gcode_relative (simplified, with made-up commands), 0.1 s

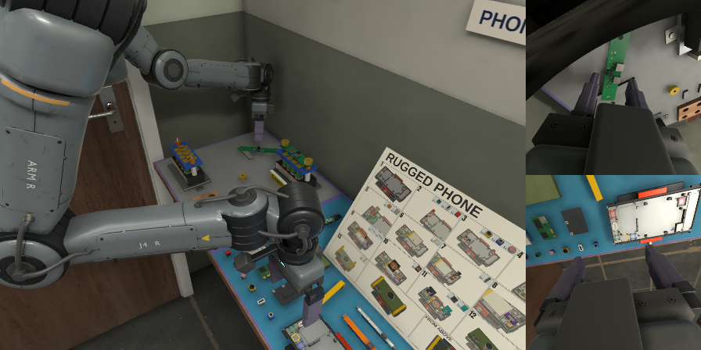R 240 -329 926, 0 0 -100, 0 -100 0, 94. L 534 295 856, -16 -17 -97, -54 -81 23, 42. Base. Camera 0 -640 1497, 40 69 -60, 86 -51 -2

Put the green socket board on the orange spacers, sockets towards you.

T2 G91 G1 X5.3 Y-7.4 Z-1.3 A2.9 B-1.6 C-0.1 S45.7
